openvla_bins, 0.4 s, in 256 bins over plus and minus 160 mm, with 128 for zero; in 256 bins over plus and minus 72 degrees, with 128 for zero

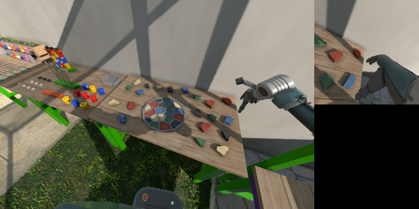R 476 -1 587, 1 67 74, 60 -59 54, 96, tips 15 -12 123, 24 105 124, 6 106 125, -10 40 66, -21 39 60. Base. Camera 607, 0 -67 -74

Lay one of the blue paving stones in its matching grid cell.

128 134 134 128 128 128 255 128 128 128 128 128 128 128 128 128 128 128 128 128 128 128 128 128 128
